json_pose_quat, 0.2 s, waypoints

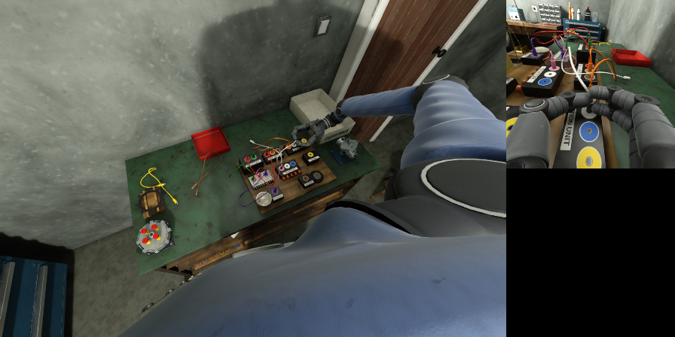R 667 -523 901, 1 94 -33, 100 0 3, 0, tips 0 -11 160, 15 6 158, -15 13 162. Base. Head -24 58. Camera 118 -37 1744, 48 -21 -85, -40 -92 0
{"arm": {"position": [0.667, -0.523, 0.901], "rotation": [0.399, -0.569, -0.586, -0.417], "gripper": 0.000, "thumb": [0.000, -0.011, 0.160], "index": [0.015, 0.006, 0.158], "middle": [-0.015, 0.013, 0.162]}, "base": [0.000, 0.000, 0.000], "head": [-0.411, 1.012]}

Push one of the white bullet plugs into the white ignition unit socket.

{"arm": {"position": [0.667, -0.527, 0.893], "rotation": [0.396, -0.572, -0.587, -0.415], "thumb": [0.000, 0.009, 0.144], "index": [0.015, -0.006, 0.150], "middle": [-0.015, -0.008, 0.149]}}
